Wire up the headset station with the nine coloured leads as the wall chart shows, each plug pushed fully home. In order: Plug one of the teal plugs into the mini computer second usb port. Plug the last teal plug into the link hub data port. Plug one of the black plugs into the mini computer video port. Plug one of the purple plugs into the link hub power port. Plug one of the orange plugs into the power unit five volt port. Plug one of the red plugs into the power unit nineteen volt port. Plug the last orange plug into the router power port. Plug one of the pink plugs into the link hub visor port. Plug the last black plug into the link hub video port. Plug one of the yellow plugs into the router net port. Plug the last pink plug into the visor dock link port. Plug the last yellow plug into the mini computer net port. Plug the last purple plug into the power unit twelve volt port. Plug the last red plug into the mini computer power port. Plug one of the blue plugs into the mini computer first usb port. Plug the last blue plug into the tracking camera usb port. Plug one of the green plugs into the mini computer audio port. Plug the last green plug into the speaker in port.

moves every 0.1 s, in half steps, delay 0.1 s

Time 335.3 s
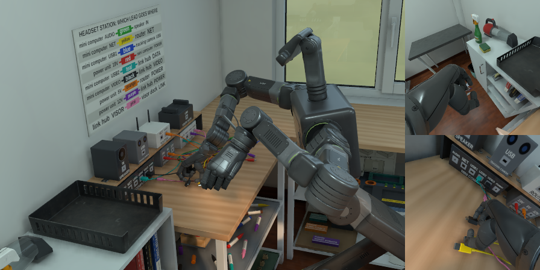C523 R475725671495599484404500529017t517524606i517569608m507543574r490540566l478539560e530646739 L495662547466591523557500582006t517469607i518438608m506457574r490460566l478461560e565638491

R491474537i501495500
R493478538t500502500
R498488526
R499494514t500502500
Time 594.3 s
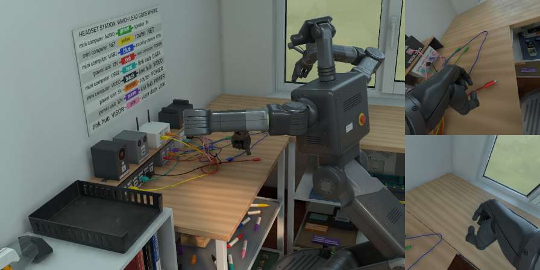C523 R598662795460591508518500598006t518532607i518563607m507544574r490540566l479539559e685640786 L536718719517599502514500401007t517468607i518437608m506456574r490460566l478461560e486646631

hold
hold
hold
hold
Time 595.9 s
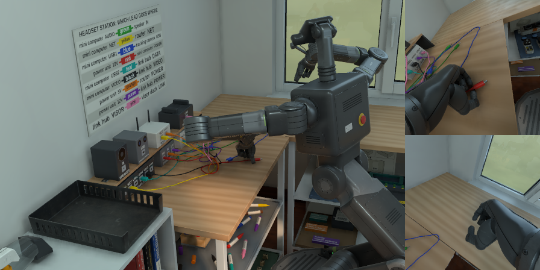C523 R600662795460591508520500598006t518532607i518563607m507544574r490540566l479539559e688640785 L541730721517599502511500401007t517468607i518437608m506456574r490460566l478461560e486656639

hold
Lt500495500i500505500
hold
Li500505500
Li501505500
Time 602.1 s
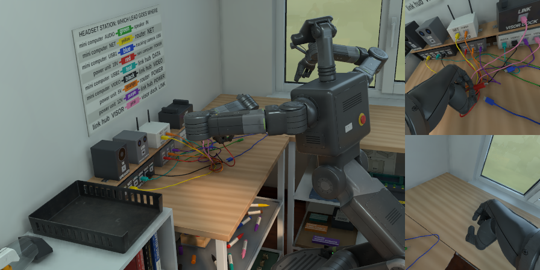C523 R600663795460591508520500598006t518532607i518563607m507544574r490540566l479539559e688640785 L509704717500595530599496511000t516461606i519447607m506455563r490457556l478458551e486651644

L460494467502458500500t505477482i506523482l500500501e498450494
L460496465502460500500t505479485i505521485m500500501r500501501e501452492
L460498465502460500500t504481487i504519487m500500502l501501501e501462490
L459498463504460500500t504483489i504517489r500501502l501501502e503466488
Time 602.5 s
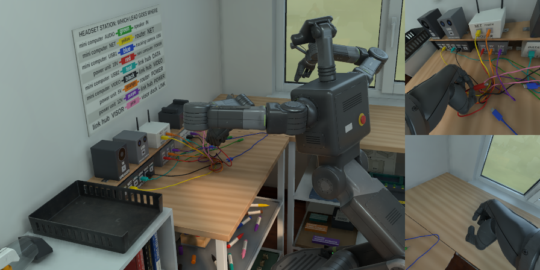C523 R600662795460591508520500598006t518532607i518563607m507544574r490540566l479539559e688640784 L500704711492595531592495538000t516461606i519447608m506455563r490457556l478458551e486642642

L457500463502458500500t503485491i503515491m500500503e501474488
L455500465502458500500t503488493i502512493r500501502l501501502e503470490
L453502464502458500500t503491495i502509495m500501503r500501502e503478490
L450502466504460502500t503494497i501506497m500501503r500501503l500501502e501488484
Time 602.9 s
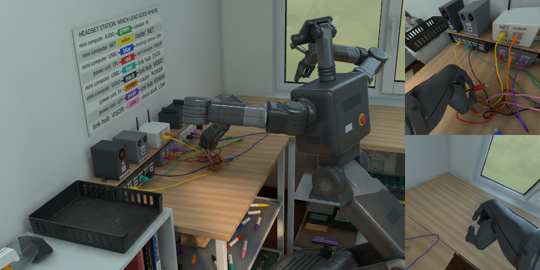C523 R600662795460591508520500598006t518532607i518563607m507544574r490540566l479539559e688640785 L491704704483594529578494562000t516462607i519448608m506456566r490458559l479460553e487636639

L447508464502460502500t502495497i501505497m500501503l500500502
L442508466502460502500t502494497m500500503r500500502l500500502
L436514467502460502500t502493496i501506496r500500502
L428518471504460502500t502492496i501507496
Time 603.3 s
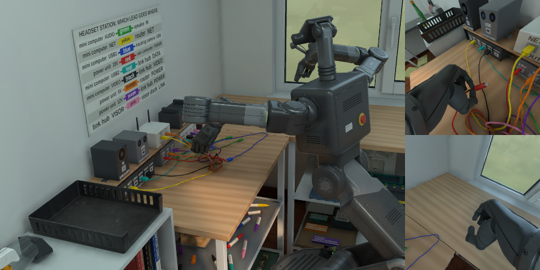C523 R600662795460591508520500598006t518532607i518563607m507544574r490540566l479539559e688640784 L480705697475593525558494581000t516463607i520448609m506457570r490459561l478460556e486638635

L416524474502464502500
L409530477502470502500t502491495i501508495
L405540481500482502500
L405550485t502490495i502509494m500500499r500500499
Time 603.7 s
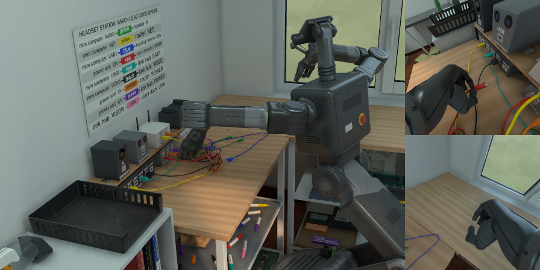C523 R600662795460591508520500598006t518532607i518563607m507544574r490540566l479539559e688640784 L463711692468593520538493592000t517463607i519448608m506456570r490459563l478460556e486642634

L418556492
L436556497t502489494i502510494
L456548501
L470536500t502487493i502511493
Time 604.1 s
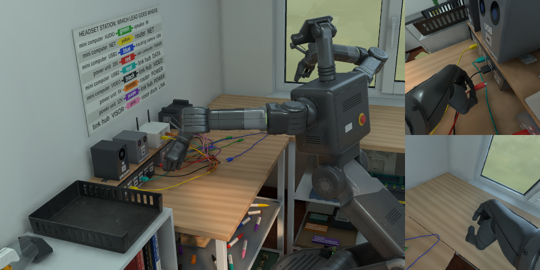C523 R600662795460591508520500598006t518532607i518563607m507544574r490540566l479539559e688640784 L448722691468593519536494593000t517463607i519448608m506456569r490459562l478460556e486647636

L486520501
L496506500502500500500t502486492i502512492m500500499r500500499l501500499
L500500500
Lt503485491i502513491
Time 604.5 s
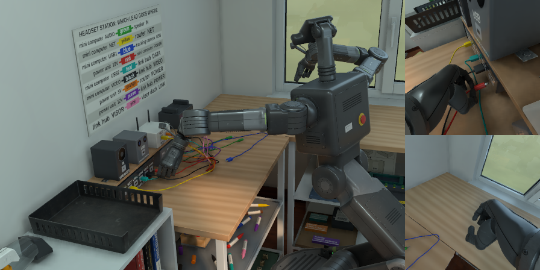C523 R600662795460591508520500598006t518532607i518563607m507544574r490540566l479539559e688640784 L445726691468593519536493593000t517463607i520448608m506456569r490459561l479460555e486649637

hold
Lt503484490i503514490
hold
L498498498502496502500t503483489i503515489m500500499r500500499
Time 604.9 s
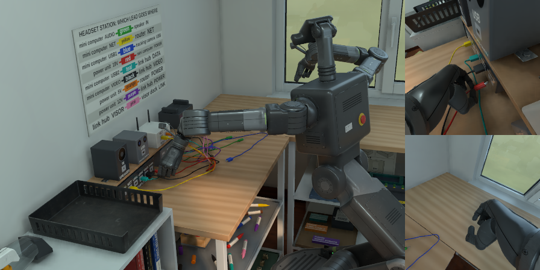C523 R600662795460591508520500598006t518532607i518563607m507544574r490540566l479539559e688640784 L445726691468593519536493593000t517463607i519448608m506456568r490459561l479460555e486649637

L496496498502490502500
L494494500502488502500t503482488i503516488l500499499
L494494502
L494496502t504481488i504517487r500499499
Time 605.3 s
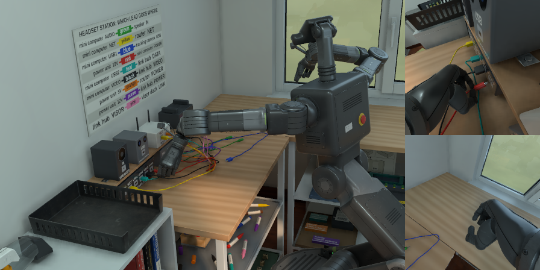C523 R600662795460591508520500598006t518532607i518563607m507544574r490540566l479539559e688640784 L444726691466592518531493595000t517462607i519448608m506456568r490459560l479460554e486649638

Lt504480487m500499499
Li504518486
hold
Lt504479486i505519485l500500499
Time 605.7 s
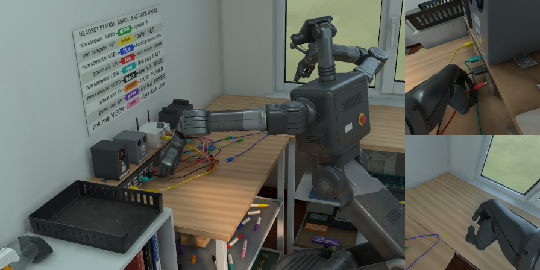C523 R600662795460591508520500598006t518532607i518563607m507544574r490540566l479539559e688640784 L443726692466592518531493595000t517462607i519448608m506456567r490458560l479459554e486649638

hold
Lt504478485i505520484m500500499r499500499
hold
Lt504477484i505521483
hold
Lt504476483i505522482m500500499r500499499
hold
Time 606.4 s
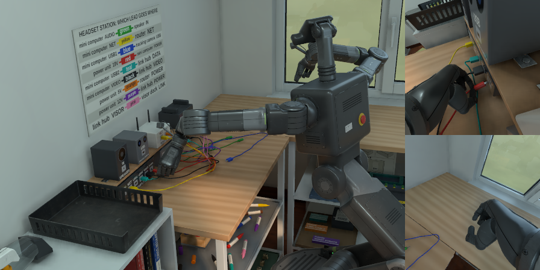C523 R600662795460591508520500598006t518532607i518563607m507544574r490540566l479539559e688640784 L443726692466592518531493595000t517462607i519448608m506455566r490458559l478459553e486649638

L500498498t505475482i506522481l500500499
hold
Lt505474481i506523480r500500499
hold
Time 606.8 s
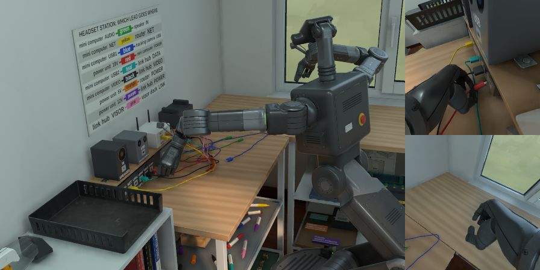C523 R600662795460591508520500598006t518532607i518563607m507544574r490540566l479539559e688640784 L443726692466592518531493595000t517462607i519448608m506455565r490457558l478459552e486649638

Lt505473479i506524478m500500499
hold
hold
Lt506472478i507525477l501499499
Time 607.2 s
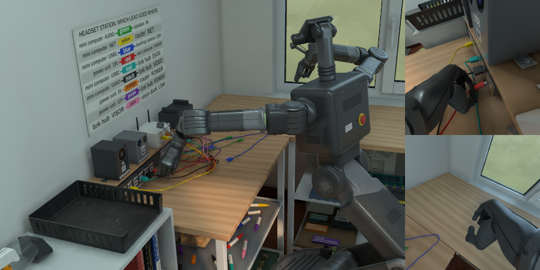C523 R600662795460591508520500598006t518532607i518563607m507544574r490540566l479539559e688640784 L443726692466592518531493595000t517462607i519448608m506455564r490458557l478459552e486649638

hold
Lt506471476i507526475r500499499
hold
hold
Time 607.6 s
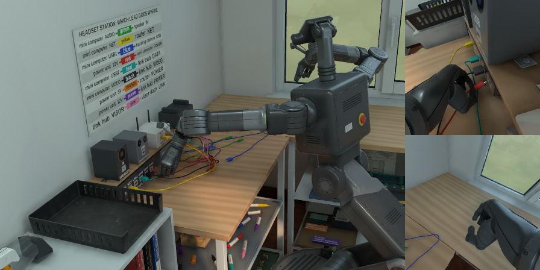C523 R600662795460591508520500598006t518532607i518563607m507544574r490540566l479539559e688640784 L443726692466592518531493595000t517461607i519448609m506455564r490457557l479458551e486649638

Lt506471475i507527474m500499499r500500499
hold
hold
hold
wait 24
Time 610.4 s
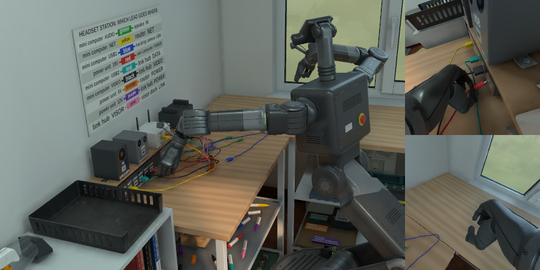C523 R600662795460591508520500598006t518532607i518563607m507544574r490540566l479539559e688640784 L443726692466592518531493595000t517461607i519447609m506455563r490457556l479458551e486649638

hold
hold
hold
hold
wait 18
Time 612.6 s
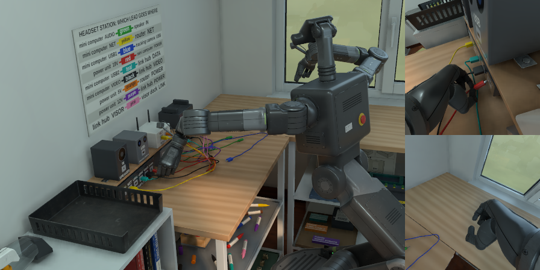C523 R600662795460591508520500598006t518532607i518563607m507544574r490540566l479539559e688640784 L443726692466592518531493595000t517461607i519447609m506455563r490457556l479458551e486649638

hold
hold
hold
hold
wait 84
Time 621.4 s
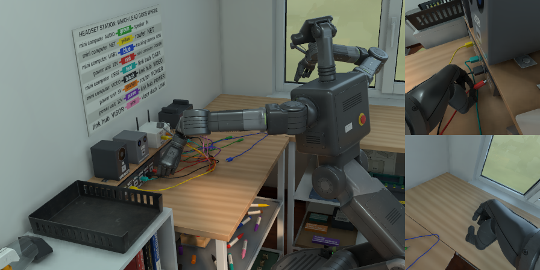C523 R600662795460591508520500598006t518532607i518563607m507544574r490540566l479539559e688640784 L443726692466592518531493595000t517460607i519447609m506455563r490457556l479458551e486649638

hold
hold
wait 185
L502496500502506502500
L502496502502510502500
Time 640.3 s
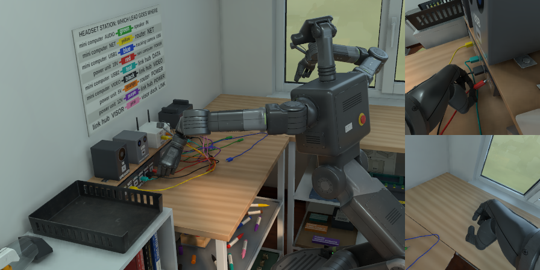C523 R600662795460591508520500598006t518532607i518563607m507544574r490540566l479539559e688640784 L443725692466592518531493595000t516460606i519447609m506455563r490457556l479458551e486649638

L502496504502510502500
L502500504
hold
hold
